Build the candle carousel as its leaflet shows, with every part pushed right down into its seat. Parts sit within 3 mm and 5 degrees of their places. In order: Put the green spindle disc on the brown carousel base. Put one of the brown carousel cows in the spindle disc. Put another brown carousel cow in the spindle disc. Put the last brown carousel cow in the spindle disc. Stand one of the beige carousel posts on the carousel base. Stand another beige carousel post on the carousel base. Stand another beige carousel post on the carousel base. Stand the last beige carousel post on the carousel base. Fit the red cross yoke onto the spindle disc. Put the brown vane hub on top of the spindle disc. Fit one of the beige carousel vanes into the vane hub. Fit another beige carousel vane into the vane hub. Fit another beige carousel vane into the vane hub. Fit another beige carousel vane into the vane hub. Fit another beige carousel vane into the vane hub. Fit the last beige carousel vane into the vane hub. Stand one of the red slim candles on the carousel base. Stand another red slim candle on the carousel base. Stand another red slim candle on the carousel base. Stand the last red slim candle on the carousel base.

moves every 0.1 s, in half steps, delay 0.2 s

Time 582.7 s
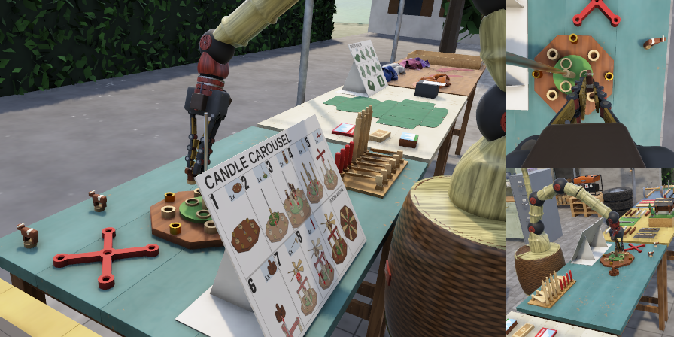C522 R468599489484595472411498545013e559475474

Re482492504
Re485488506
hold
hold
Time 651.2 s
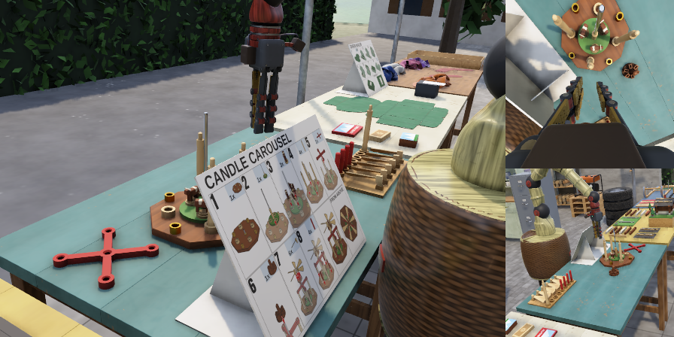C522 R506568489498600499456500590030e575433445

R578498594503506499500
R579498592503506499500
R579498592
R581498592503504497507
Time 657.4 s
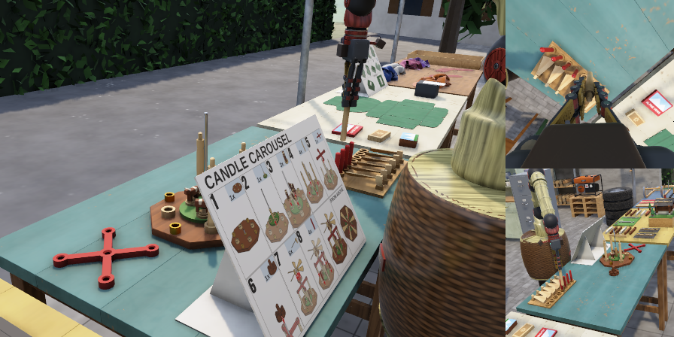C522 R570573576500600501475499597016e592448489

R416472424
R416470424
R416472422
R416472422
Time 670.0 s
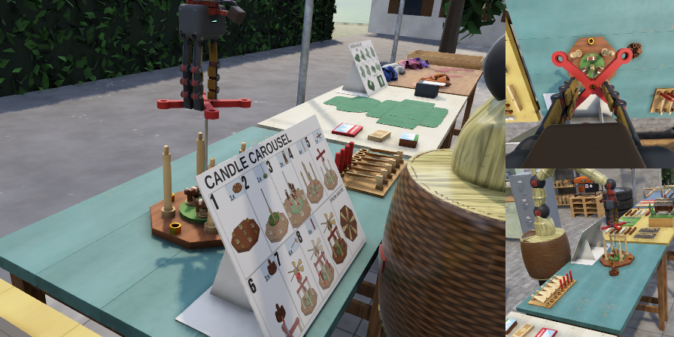C522 R474554476500600499551501586052e560435442

hold
hold
hold
R500500500
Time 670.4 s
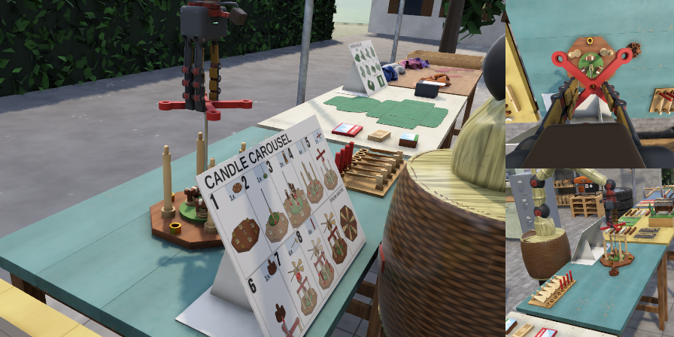C522 R474554476500600499551500586052e561436442

R499502502
R500506500
R502506501
R503508499
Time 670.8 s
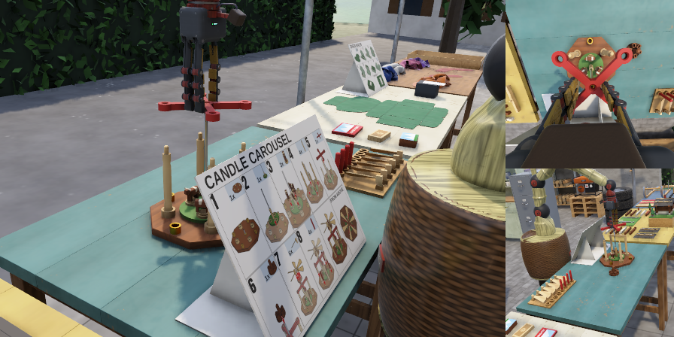C522 R474555476500600499551500586052e560436442

R503510499
R503520499
R503526499
R502536501501500503500
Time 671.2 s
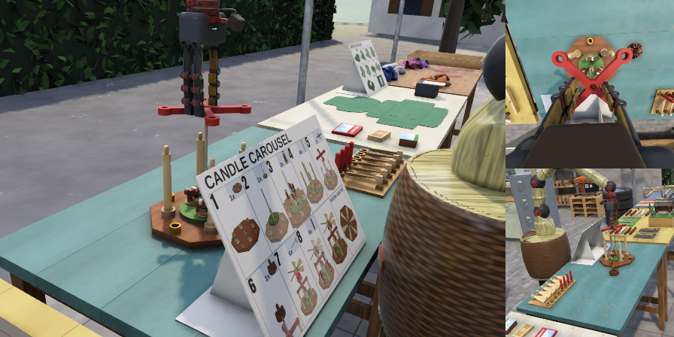C522 R474557476500600499551500586052e559437443

R502542501
R504546499
R504544499
R503536499
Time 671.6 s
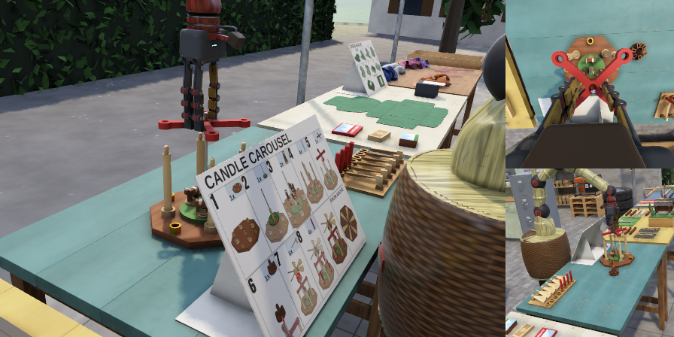C522 R474566476500600500551500586052e557439443

R502528501
R502518501
R503514499
R503512499
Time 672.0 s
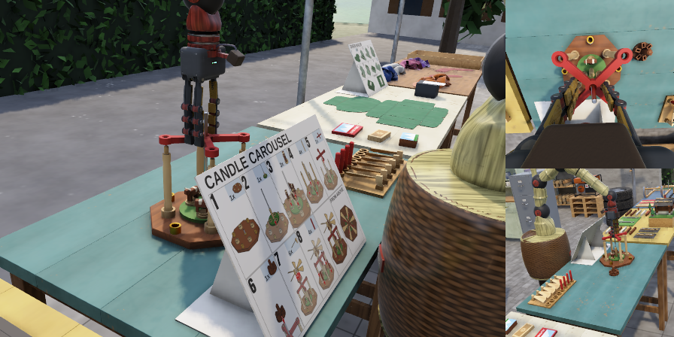C522 R474573476499600500551500586052e554442445

R503516499
R502516501
R502514501
R502510501
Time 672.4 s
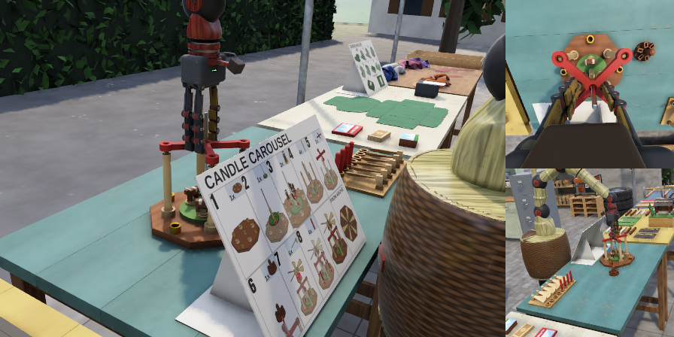C522 R474577476499600500551500586052e552444445

R503508499
hold
hold
R503502499500500500514
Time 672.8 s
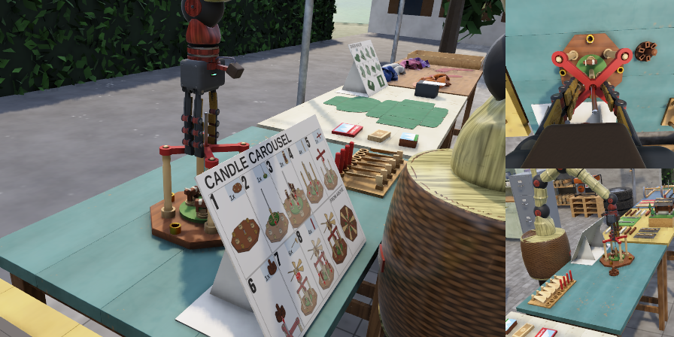C522 R474579476500600500551500586052e551445446

R503500499
hold
hold
hold
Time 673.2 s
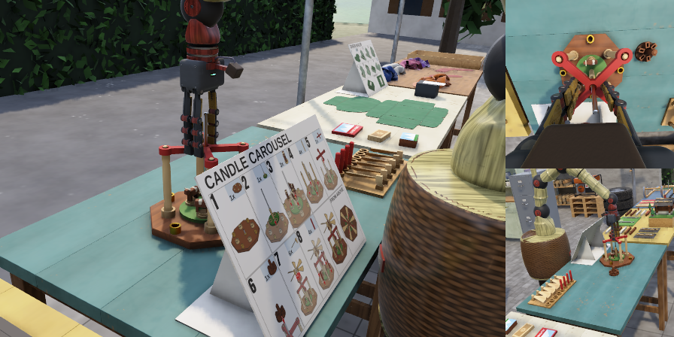C522 R473579476500600500551500586052e551445446

R504496499
hold
hold
hold
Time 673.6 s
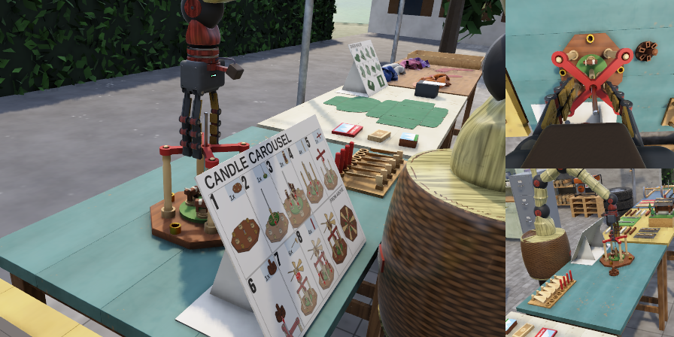C522 R474579476500600500551500586066e551445446

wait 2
R502472501
R500448506500504500472
R491430528499512502500
R484436556500520500500
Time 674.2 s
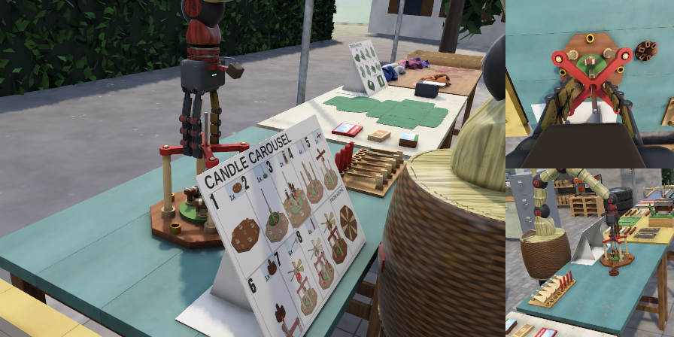C522 R474578476500600500551500586066e552445446

R473456586500526500500
R472480604501528498500
R484496613500528500500
R501498612500526500500
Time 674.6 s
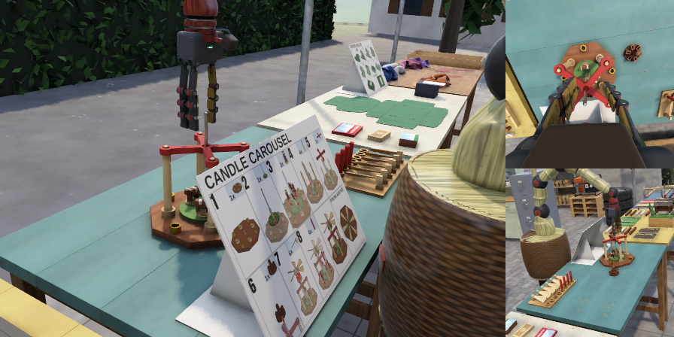C522 R470566486499600500561501579053e553442449

R533496604502526501500
R555496594502528501500
R572510581502528501500
R574528569502528501500
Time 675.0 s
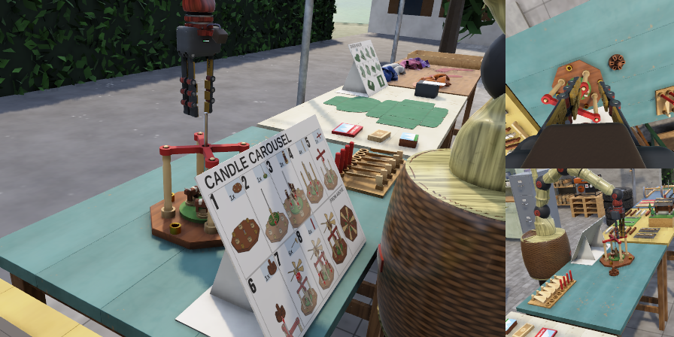C522 R469566509500600499575501566038e549447460

R563560552503528499500
R547584537503526499500
R530606518503526499500
R518608510502526501500
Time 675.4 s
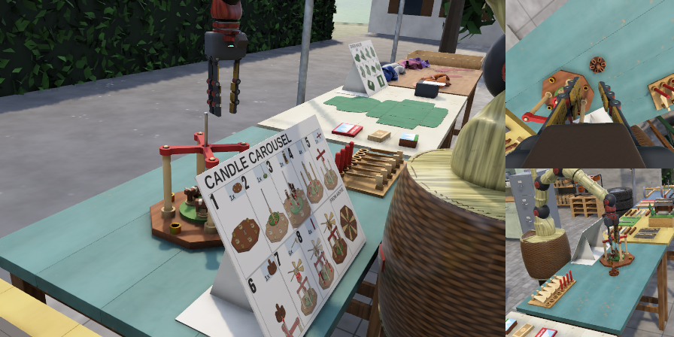C522 R483571524499600499587501550038e554449467

R512598502502524501500
R509584499502520501500
R504564495502516501500
R502548494502510501500
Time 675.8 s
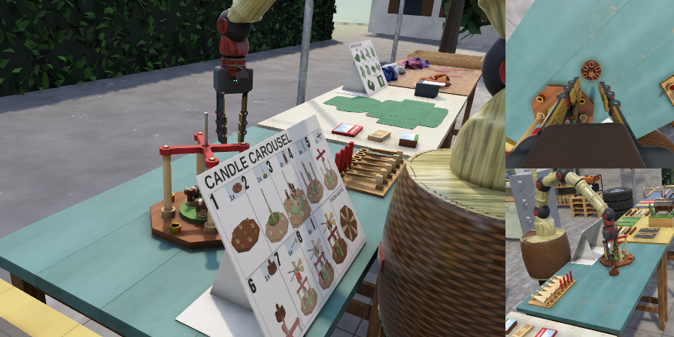C522 R487593528500600499594500534038e550458474

R501524496
Re496522501
R501496498
hold
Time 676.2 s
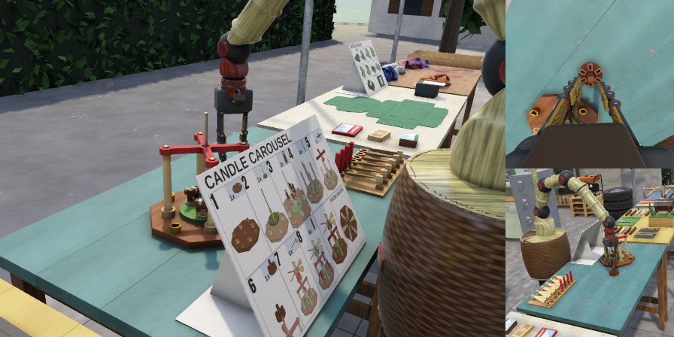C522 R488604528500600500597500526038e547464476

R501496498
hold
hold
R501496496
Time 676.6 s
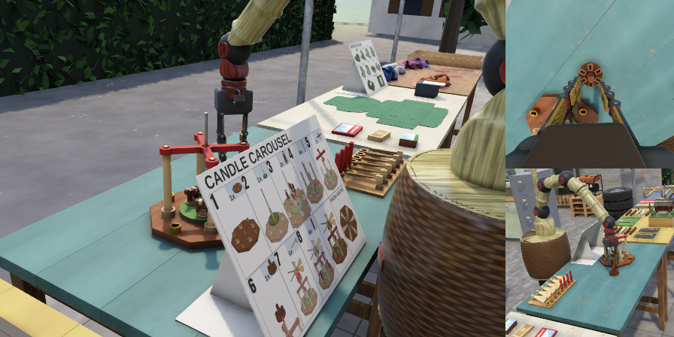C522 R487604528500600500596500526038e547465476

hold
R501494496
hold
hold
hold
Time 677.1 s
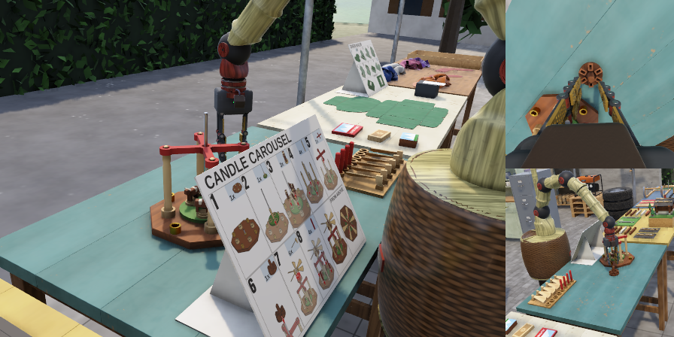C522 R487604527500600500596500526038e547465476

R503512505500502500500
R503526511
R503538509
R503538505500500500462
R503534497
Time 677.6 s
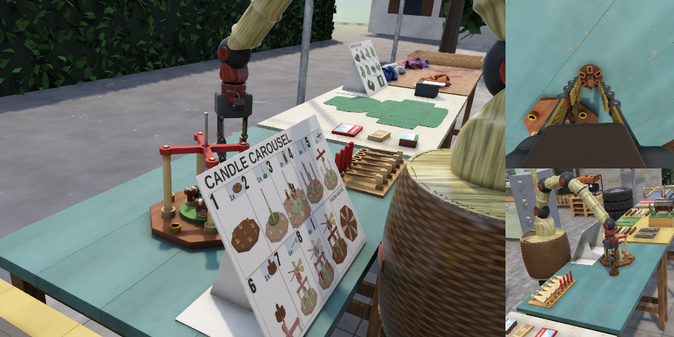C522 R487608529500600500597500525038e546467477

R501524496
R501510496
hold
hold
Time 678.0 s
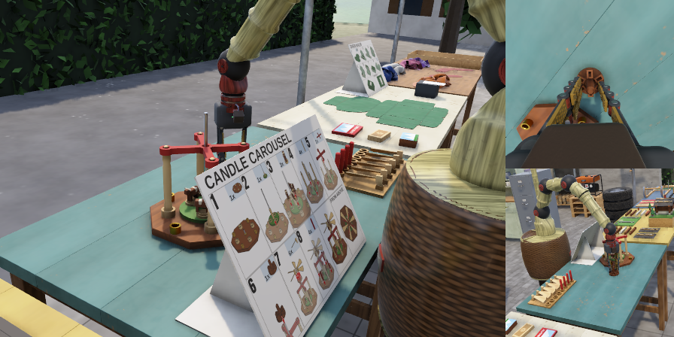C522 R487614529500600500597500525033e544471479

hold
hold
R501474498
R501448498500498500500
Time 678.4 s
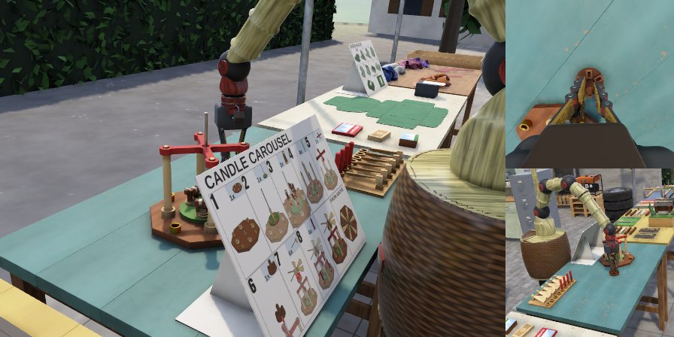C522 R488615529500600500597500525016e544472480

R500416500500496500500
R503400499500494500500
R503388499500492500500
R501386496500492500500
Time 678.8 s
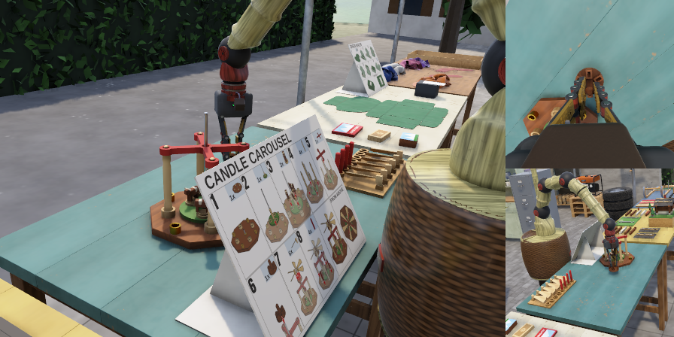C522 R488604529500600500596500527015e547466477

R500386494498492499500
R497386491499492497500
R496388482499492497500
R493390470500492500500
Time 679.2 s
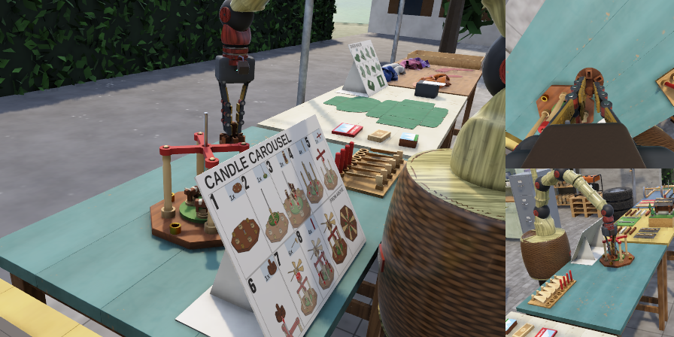C522 R488581529499600500595501533015e553454472

R490396453500492500500
R487404439498492499500
R484420421499492497500
R479434411498494499500
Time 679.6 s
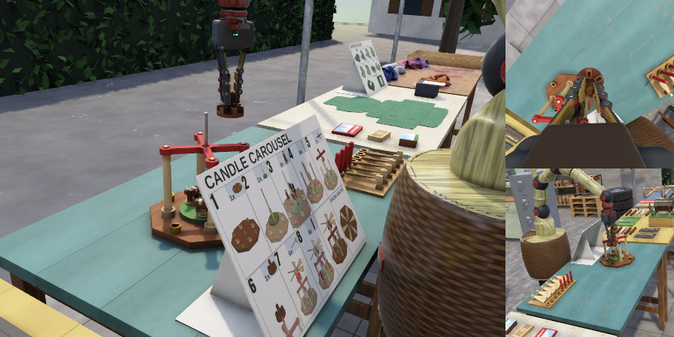C522 R486560522499600501593501538015e559444464

R478450402498492499500
R475460397498492499500
R477470393498492499500
R476476395500494500500
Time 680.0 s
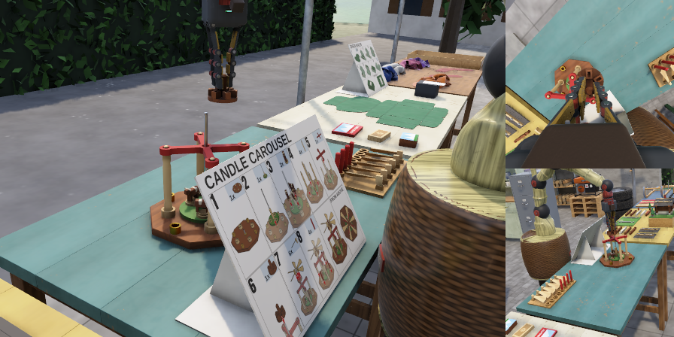C522 R481549504499600500590500543015e562437454

R479486405500494500500
R481492418498494499500
R489506439497494501500
R494514462
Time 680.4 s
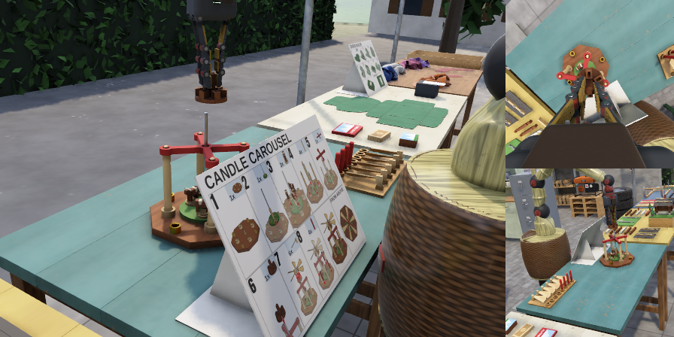C522 R476545484500600501588500547015e564433444

R499512483
Re491516501
hold
R502496501500500500500
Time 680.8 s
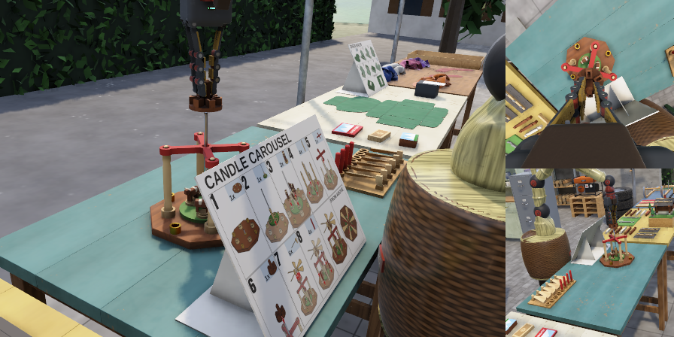C522 R475547477499600500587501549015e564433441

hold
R503500499
R504502499500498500500
R506504502
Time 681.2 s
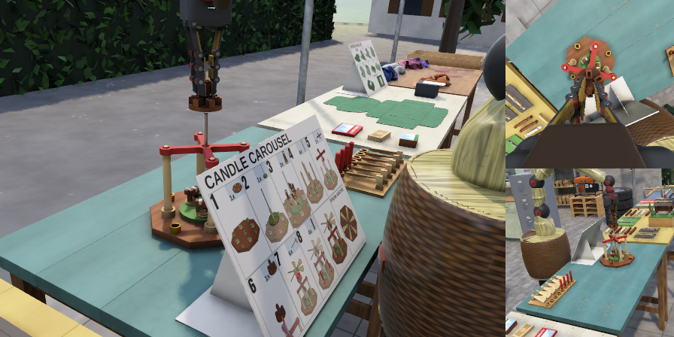C522 R475547477499600500587501549015e564434441

R504504501
R502508501
R503510499
R503512499
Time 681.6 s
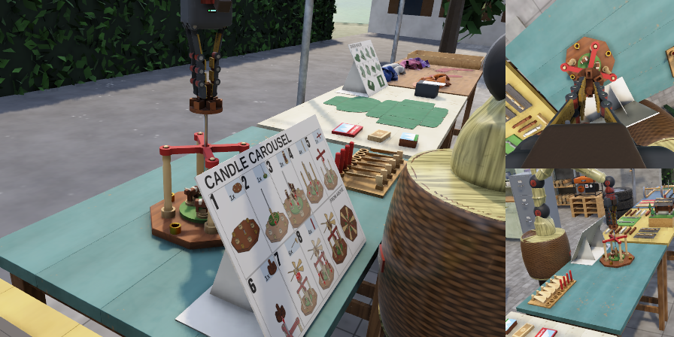C522 R475549477500600500587500549015e563434441

R503516499500500500500
R503520499
R502522501
R502520501
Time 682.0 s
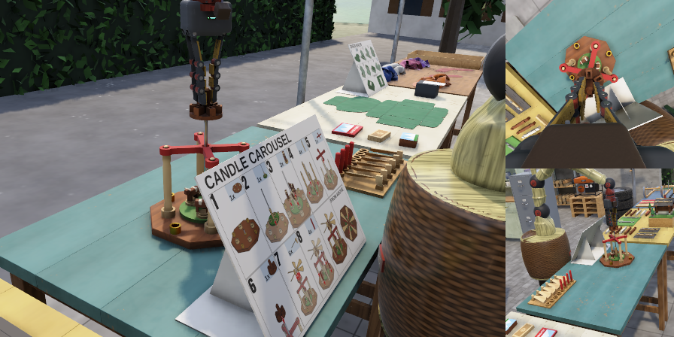C522 R475552477500600500587500549015e562435442

R504518499
R504512499
hold
hold
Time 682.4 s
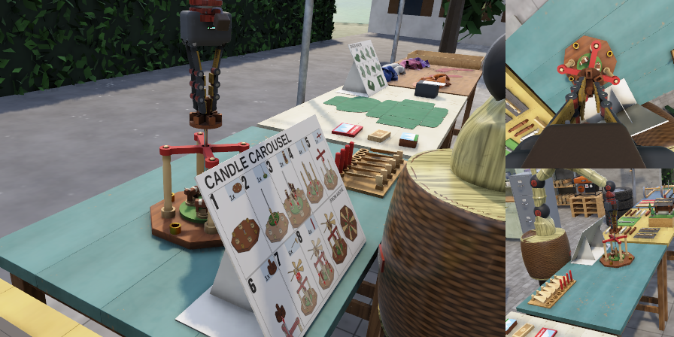C522 R475556477500600500587500549015e561436443

hold
R503502499500500500514
R503498499
hold
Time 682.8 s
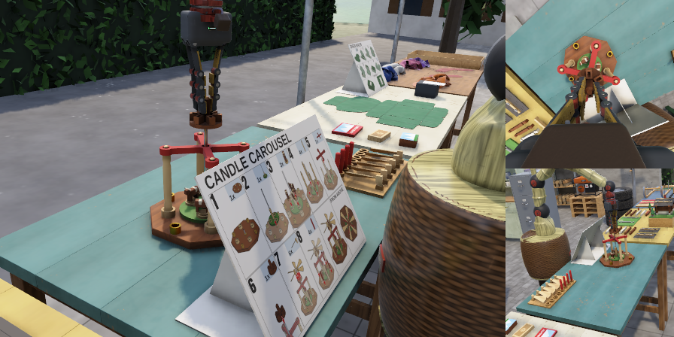C522 R475556477499600500587501549015e560436443

hold
hold
hold
hold
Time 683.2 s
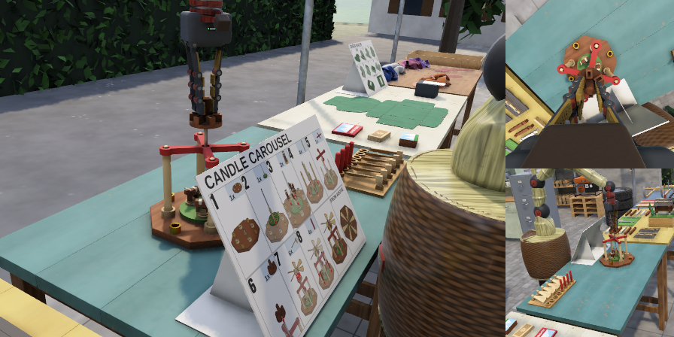C522 R475557477500600500587500549026e561436443

hold
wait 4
R504496501
hold
hold
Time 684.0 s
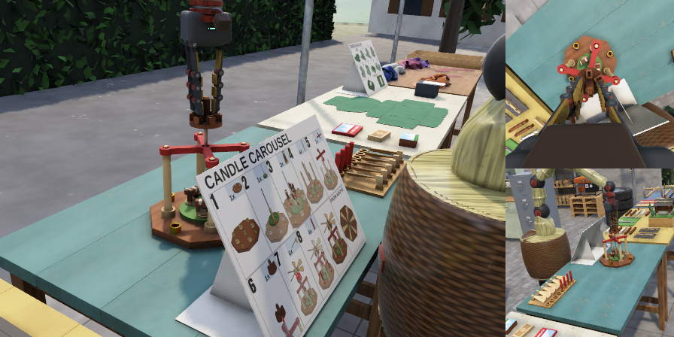C522 R475557477499600500587500549030e561436443

hold
R503474499
R506448502
R524430510498496499500
R550438521499490497497
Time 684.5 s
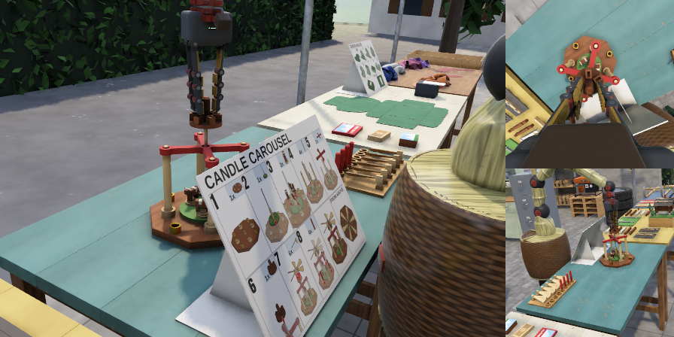C522 R475555477500600500587500549030e561436442

R577472534499488497500
R596508542499486497500
R602538547497484497500
R598544547499484497500
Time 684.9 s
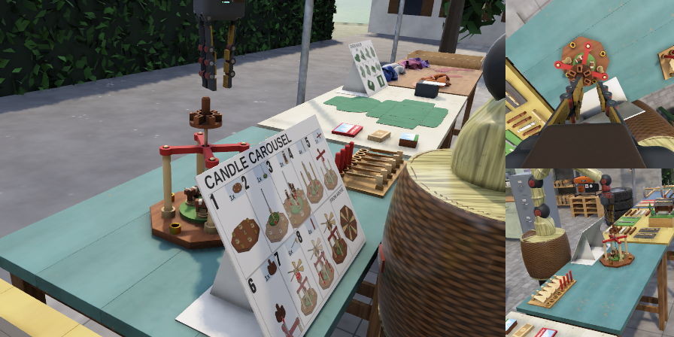C522 R483544481500600500584501554030e570431441

R597550545499484497500
R597550543499484497500
R598550541499484497500
R598550541499486497500
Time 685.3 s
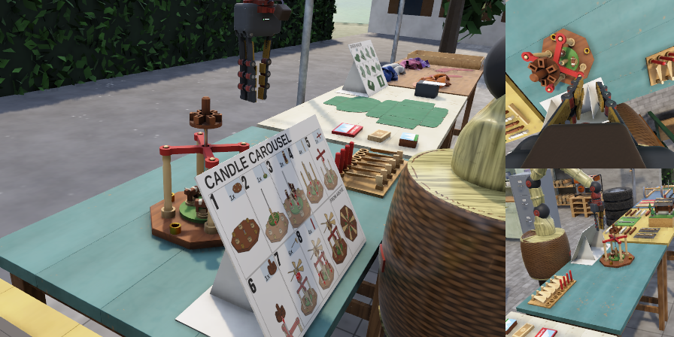C522 R503553491501600498578501563027e578430443

R598550541501486498500
R597550543501484498500
R596552540499484496500
R596550542499484496500
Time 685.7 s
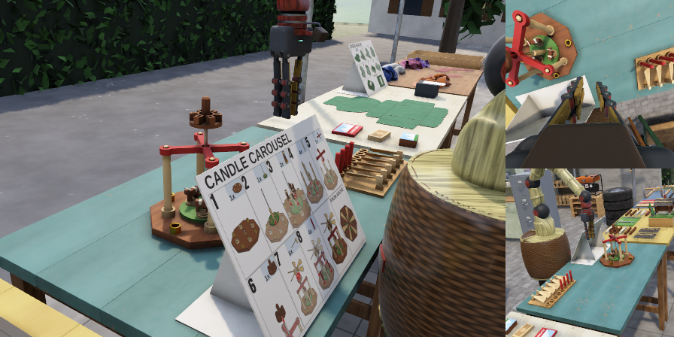C522 R522564500501600496571502571027e583431447

R596552542501484496500
R596550542501484498500
R596550540501484498500
R596550540501484498500
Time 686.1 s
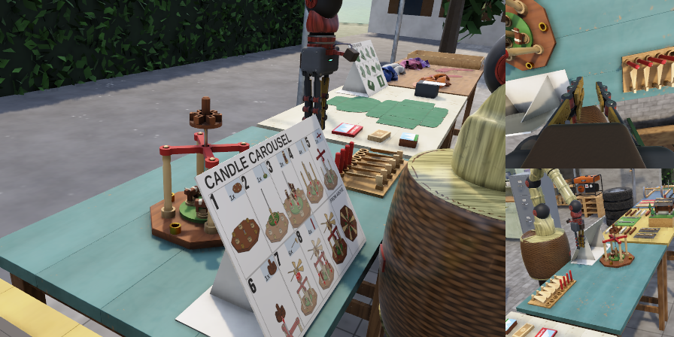C522 R542575509503600496562501578027e585434453

R596552540501484496500
R596554540501484496500
R594554542501484496500
R590554540501486496500
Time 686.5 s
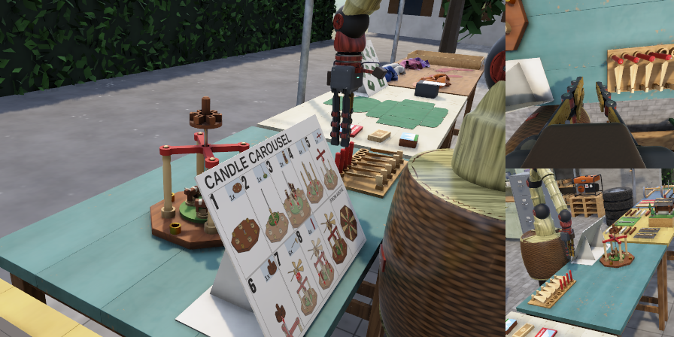C522 R561586518504600495553502585027e589438461

R581554535501486496500
R568550529501488496500
R547544518501490498500
R527536509503494499500
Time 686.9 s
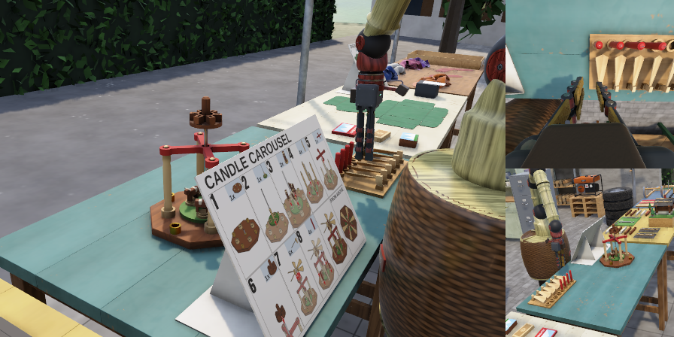C522 R579598527506600495544502590027e593444472

R513522500
hold
hold
Re499512491
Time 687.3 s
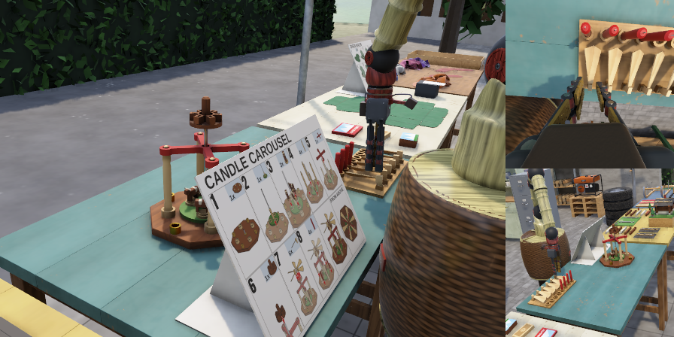C522 R586606530507600495540501592027e594449478

R502498501
hold
hold
R501510496
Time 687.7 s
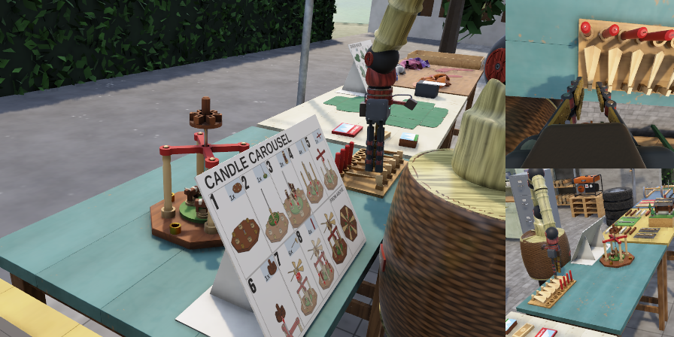C522 R586606530508600496540501592027e594449477

R504524495500498500473
R504532493
R503524497
R503512497
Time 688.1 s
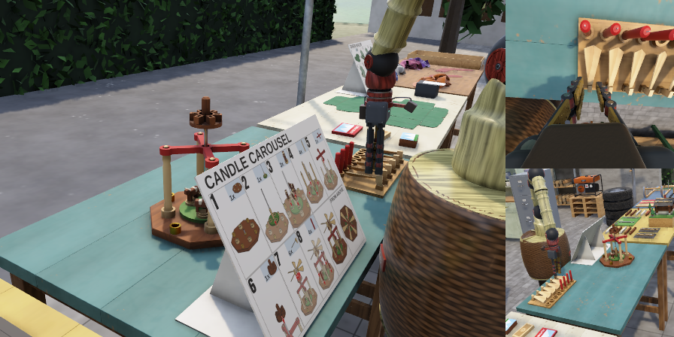C522 R586609529508600496540501592027e594451479

hold
hold
hold
hold
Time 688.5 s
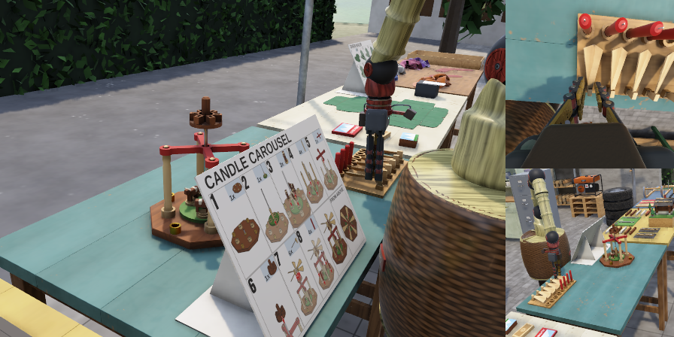C522 R586612529508600496539501592017e593453481

hold
hold
R500472500e502492482
R497444501500502500500
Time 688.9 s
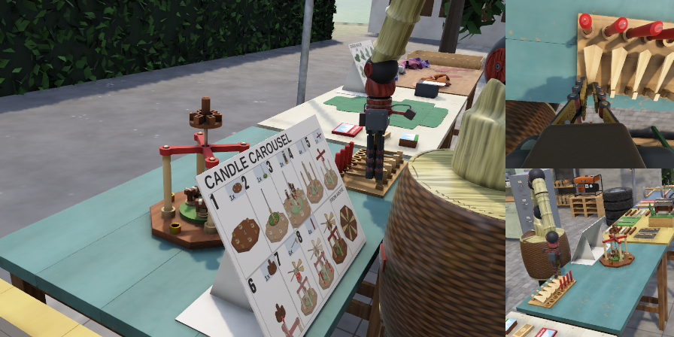C522 R586612529508600496539501592011e593453481

R494410498500506500500
R489396494500510500500
R462402487499512502500
R433418473499512502500
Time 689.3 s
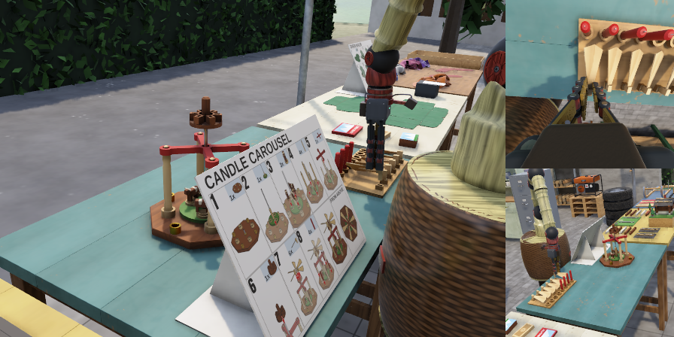C522 R586603529508600496541500591010e595448474

R410434466499512502500
R401444461499512502500
R399450460499512504500
R399452460501512504500
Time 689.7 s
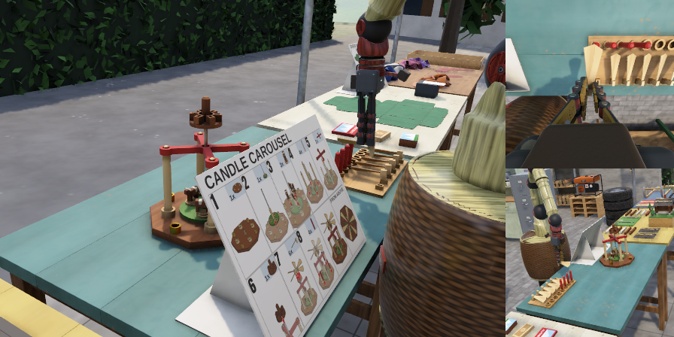C522 R574586525507600497548499588010e593439462

R398452460501512504500
R398454460499514504500
R398454460499514504500
R397456461499512504500
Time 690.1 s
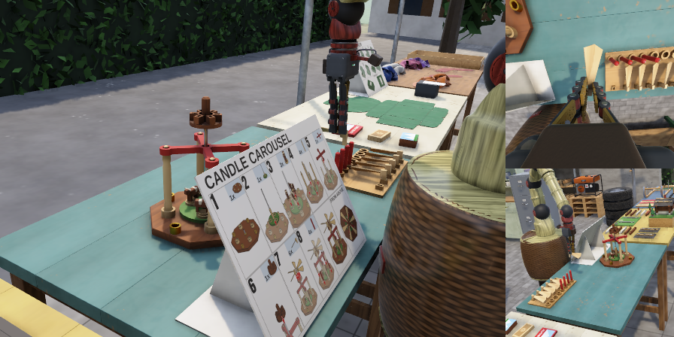C522 R553576517505600497555499584010e589435455

R396456459501512504500
R396456459501512504500
R396454459501512504500
R398454460501512504500
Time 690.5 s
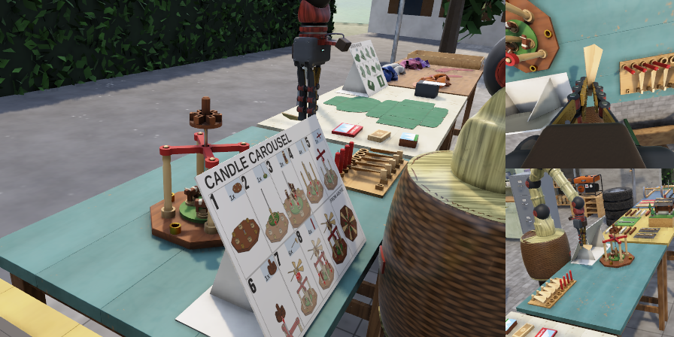C522 R532568510504600497562500578010e584433450

R398456460501512503500
R396456459501512503500
R396456459499514502500
R398454460501514504500
